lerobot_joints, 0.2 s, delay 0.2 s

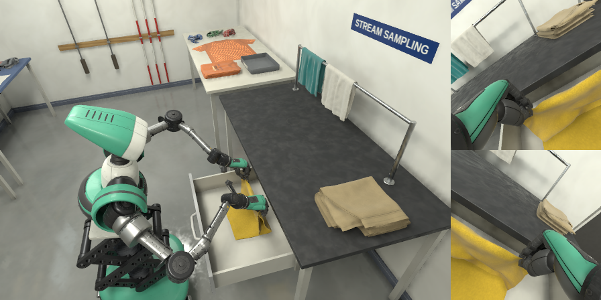R joints 67 48 -58 104 31 -60 56, 649 -161 795, 23 11 -97, 97 2 23, 0, tips 16 37 125, 21 50 126, 4 50 124, -12 47 122, -28 49 109. L joints 104 37 -103 101 34 -58 88, 648 63 796, 24 -10 -96, -97 -1 -24, 0, tips 16 -38 125, 22 -50 126, 3 -49 124, -12 -47 122, -28 -49 109. Torso joints 142. Base. Camera 358 -959 1830, 15 77 -62, 97 -24 -7
{"right_j1.pos": 67.1, "right_j2.pos": 48.2, "right_j3.pos": -57.9, "right_j4.pos": 104.4, "right_j5.pos": 31.1, "right_j6.pos": -59.6, "right_j7.pos": 55.7, "right_grip.pos": 0, "right_thumb_x.pos": 16.1, "right_thumb_y.pos": 37.1, "right_thumb_z.pos": 124.6, "right_index_x.pos": 21.1, "right_index_y.pos": 50.0, "right_index_z.pos": 125.6, "right_middle_x.pos": 3.7, "right_middle_y.pos": 49.9, "right_middle_z.pos": 123.5, "right_ring_x.pos": -12.1, "right_ring_y.pos": 47.4, "right_ring_z.pos": 122.1, "right_little_x.pos": -27.5, "right_little_y.pos": 49.3, "right_little_z.pos": 108.9, "left_j1.pos": 103.9, "left_j2.pos": 36.7, "left_j3.pos": -102.8, "left_j4.pos": 100.7, "left_j5.pos": 33.9, "left_j6.pos": -57.7, "left_j7.pos": 88.4, "left_grip.pos": 0, "left_thumb_x.pos": 15.5, "left_thumb_y.pos": -37.6, "left_thumb_z.pos": 124.6, "left_index_x.pos": 21.7, "left_index_y.pos": -50.3, "left_index_z.pos": 125.7, "left_middle_x.pos": 2.8, "left_middle_y.pos": -48.9, "left_middle_z.pos": 124.4, "left_ring_x.pos": -12.2, "left_ring_y.pos": -46.7, "left_ring_z.pos": 122.0, "left_little_x.pos": -28.0, "left_little_y.pos": -49.2, "left_little_z.pos": 109.0, "t1.pos": 141.5, "forward.pos": 0.0, "left.pos": 0.0, "turn_left.pos": 0.0}

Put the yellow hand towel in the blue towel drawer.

{"right_j1.pos": 62.1, "right_j2.pos": 50.9, "right_j3.pos": -59.3, "right_j4.pos": 108.6, "right_j5.pos": 26.8, "right_j6.pos": -58.4, "right_j7.pos": 59.8, "right_grip.pos": 0, "right_thumb_x.pos": 20.8, "right_thumb_y.pos": 78.3, "right_thumb_z.pos": 101.2, "right_index_x.pos": 18.3, "right_index_y.pos": 25.2, "right_index_z.pos": 112.6, "right_middle_x.pos": 4.6, "right_middle_y.pos": 42.6, "right_middle_z.pos": 119.5, "right_ring_x.pos": -12.1, "right_ring_y.pos": 47.4, "right_ring_z.pos": 122.1, "right_little_x.pos": -27.5, "right_little_y.pos": 49.3, "right_little_z.pos": 108.9, "left_j1.pos": 101.2, "left_j2.pos": 37.8, "left_j3.pos": -105.6, "left_j4.pos": 104.8, "left_j5.pos": 28.8, "left_j6.pos": -58.9, "left_j7.pos": 93.6, "left_grip.pos": 0, "left_thumb_x.pos": 21.3, "left_thumb_y.pos": -78.8, "left_thumb_z.pos": 100.5, "left_index_x.pos": 17.9, "left_index_y.pos": -25.0, "left_index_z.pos": 112.6, "left_middle_x.pos": 4.9, "left_middle_y.pos": -39.6, "left_middle_z.pos": 119.0, "left_ring_x.pos": -12.2, "left_ring_y.pos": -46.6, "left_ring_z.pos": 122.0, "left_little_x.pos": -27.5, "left_little_y.pos": -49.4, "left_little_z.pos": 109.0, "t1.pos": 141.8, "forward.pos": 0.0, "left.pos": 0.0, "turn_left.pos": 0.0}
